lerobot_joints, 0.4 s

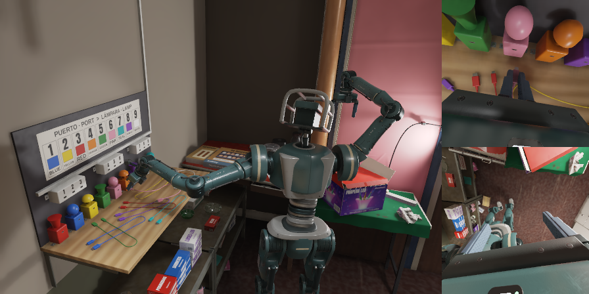R joints 2 143 34 90 -31 111 -152, 303 -285 415, 0 0 -100, 0 -100 0, 110. L joints 115 120 -94 70 61 -66 16, 136 868 69, 22 56 -80, 92 -38 -1, 12. Torso joints 497. Base. Camera -1283 421 827, 94 -2 -35, -2 -100 0
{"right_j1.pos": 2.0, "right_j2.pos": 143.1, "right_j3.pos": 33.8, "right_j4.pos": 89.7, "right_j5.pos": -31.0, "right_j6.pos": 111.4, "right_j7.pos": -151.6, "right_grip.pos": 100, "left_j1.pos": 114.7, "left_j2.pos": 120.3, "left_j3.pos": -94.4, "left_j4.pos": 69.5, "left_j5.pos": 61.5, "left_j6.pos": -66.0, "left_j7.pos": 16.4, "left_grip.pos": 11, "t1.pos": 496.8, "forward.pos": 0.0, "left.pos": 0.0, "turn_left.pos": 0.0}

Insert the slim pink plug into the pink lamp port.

{"right_j1.pos": 2.0, "right_j2.pos": 143.1, "right_j3.pos": 33.7, "right_j4.pos": 89.7, "right_j5.pos": -31.0, "right_j6.pos": 111.4, "right_j7.pos": -151.6, "right_grip.pos": 100, "left_j1.pos": 116.1, "left_j2.pos": 115.7, "left_j3.pos": -98.8, "left_j4.pos": 60.5, "left_j5.pos": 61.3, "left_j6.pos": -60.9, "left_j7.pos": 17.4, "left_grip.pos": 0, "t1.pos": 496.8, "forward.pos": 0.1, "left.pos": 0.1, "turn_left.pos": 0.0}
